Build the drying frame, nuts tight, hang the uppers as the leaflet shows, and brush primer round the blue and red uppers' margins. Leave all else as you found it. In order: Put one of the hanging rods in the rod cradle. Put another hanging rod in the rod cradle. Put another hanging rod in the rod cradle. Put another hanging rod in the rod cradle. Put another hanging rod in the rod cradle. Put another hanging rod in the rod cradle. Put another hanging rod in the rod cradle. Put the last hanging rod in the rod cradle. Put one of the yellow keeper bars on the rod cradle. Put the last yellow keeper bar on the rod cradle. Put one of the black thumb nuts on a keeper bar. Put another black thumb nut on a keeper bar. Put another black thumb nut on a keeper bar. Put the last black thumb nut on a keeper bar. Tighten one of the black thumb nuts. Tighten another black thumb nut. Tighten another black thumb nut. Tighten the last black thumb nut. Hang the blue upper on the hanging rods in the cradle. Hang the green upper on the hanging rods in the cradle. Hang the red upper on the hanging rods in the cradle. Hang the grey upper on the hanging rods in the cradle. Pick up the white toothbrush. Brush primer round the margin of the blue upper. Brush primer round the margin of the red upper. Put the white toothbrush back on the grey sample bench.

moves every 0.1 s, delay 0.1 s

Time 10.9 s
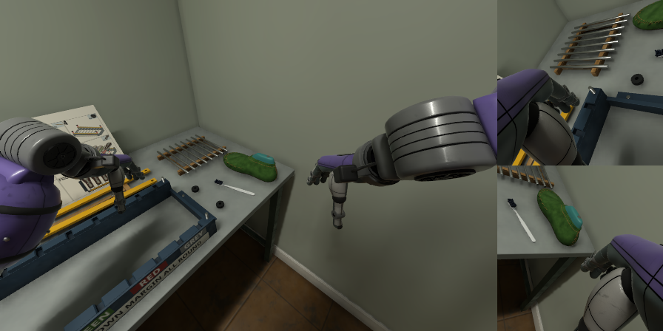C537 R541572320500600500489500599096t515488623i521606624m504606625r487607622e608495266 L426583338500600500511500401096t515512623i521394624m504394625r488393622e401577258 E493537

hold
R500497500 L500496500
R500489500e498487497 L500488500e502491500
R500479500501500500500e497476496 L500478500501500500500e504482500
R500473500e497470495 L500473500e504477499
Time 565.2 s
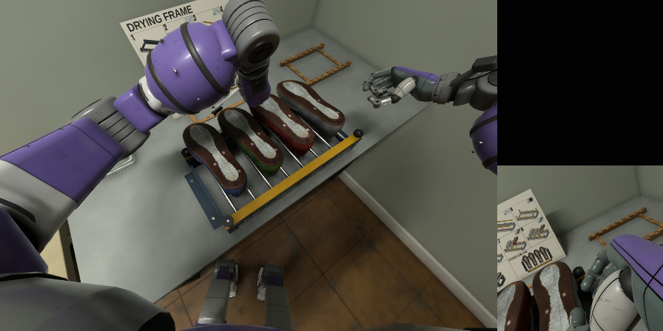C563 R578588349418557496499505600013t517527607i517567608m506544574r490540566e612567253 L495587357469551580454418535000t517462624i521446625m505448625r489450620e439568305 E506563

L458502509499481502500
L458503508499481502500t502465481m500508495r500503499
L457502508499481502500
L457502507499481503500e482490499
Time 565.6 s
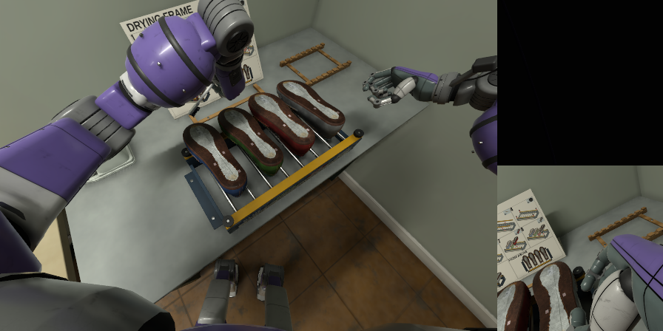C563 R578588349418557496498505600013t517527607i517567608m506544574r490540566e612567253 L476588361446551567449417522000t517462624i521446625m505448625r489450620e433567303 E506563

L455502508499480503500e482489499
L456502507499480502500e485492498
L458502505499481502500
L458501504500481502500
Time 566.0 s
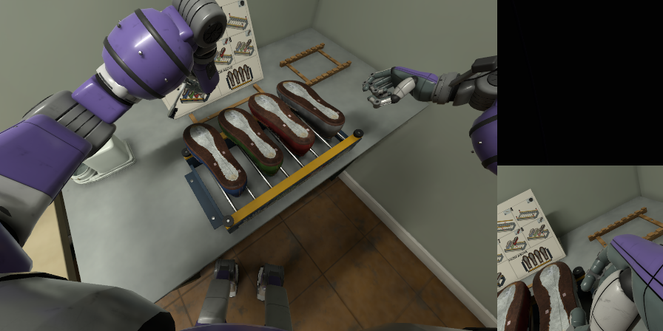C563 R578589349418557496498505600013t517527607i517567608m506544574r490540566e612567253 L456589364427550548447415508000t517462624i521446625m505448624r488450621e426564303 E506563

L458501502500481502500
L459502499500480502500
L461501497501481502500
L461501495501481502500
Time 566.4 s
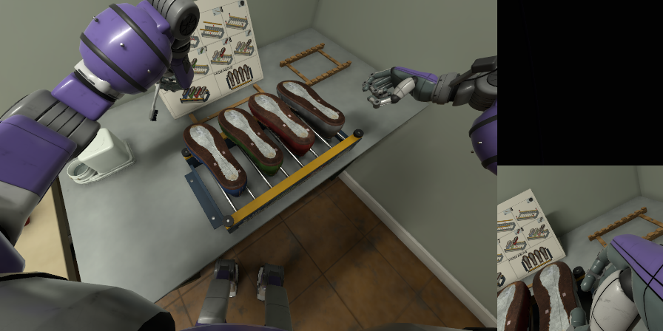C563 R578589349418557496498505600013t517527607i517567608m506544574r490540566e612567253 L438589364416548525450414494000t517462624i521446625m505448624r488450621e420562301 E506563

L462500494501481502500
L462500492501481502500t501466481m500507496
L463500490502481502500
L464500489502481503500e484495493
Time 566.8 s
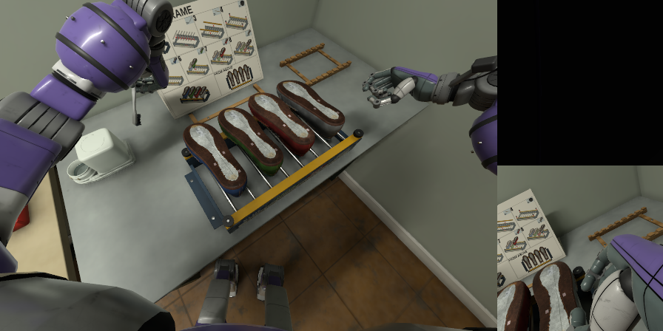C563 R578589349418557496498505600013t517527607i517567608m506544574r490540566e612567253 L421589360411545500456413478000t517462624i521446625m505448624r488450621e415561298 E506563

L463500488502480503500e483491493
L464499488502481502500e484491493
L464499488502481502500e485492492
L465500487502481502500e486493492
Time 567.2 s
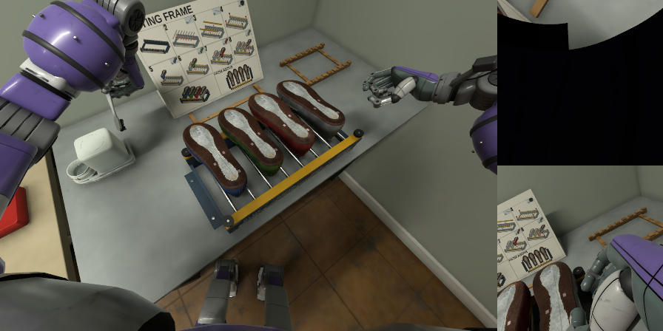C563 R578588349418557496498505600013t517527607i517567608m506544574r490540566e612567253 L405589354413542475468412465000t516461623i521446625m504448624r488450621e408558295 E506563

L467499487502482502500e487493492
L467499485503481502500e487493491
L468499484503481502500e488493491
L470499483503481502500e487492491
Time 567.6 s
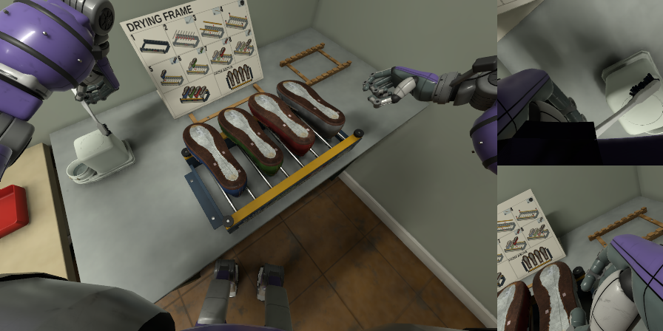C563 R578588349418557496499505600013t517527607i517567608m506544574r490540566e612567253 L390589347422541453482413454000t516461623i521446625m504448624r488450621e402555292 E506563

L471499482502481503500e488493491
L472499482502482503500e488493491
L473498481503482502500t501466482i498524487m500507497e488492490
L473498479503481503500e487492489
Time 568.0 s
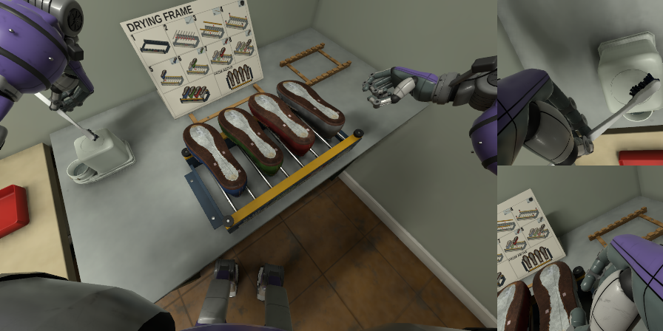C563 R578589349418557496498505600013t517527607i517567608m506544574r490540566e612567253 L378588339436540434499414448000t516461623i521446625m504448624r488450621e397552288 E506563

L475498479503481503500e488492489
L475499478503481503500e488493488
L476498478503482503500
L476499478503481503500
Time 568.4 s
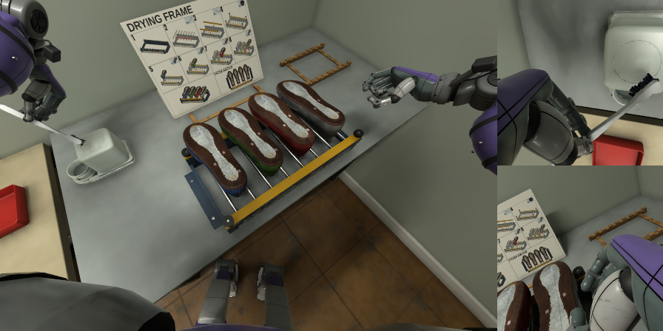C563 R578589349418557496498505600013t517527607i517567608m506544574r490540566e612567253 L368588329456542421518417447000t516462624i521447625m503448625r488450621e391548283 E506563

L477500478503481502500
L476503477503482503500
L476506477503482503500
L478516479503483503500
